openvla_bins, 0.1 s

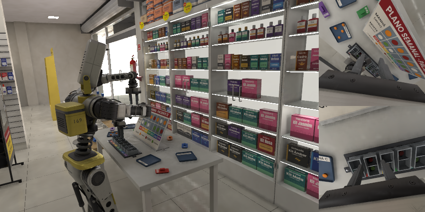R -290 222 1633, 5 98 20, 49 15 -86, 50. L -192 -24 1661, 5 98 21, 91 4 -42, 40. Base. Camera 589, -5 -98 -20

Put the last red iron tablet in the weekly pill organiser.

128 127 128 128 128 128 116 128 128 128 128 128 128 93 128 128 128
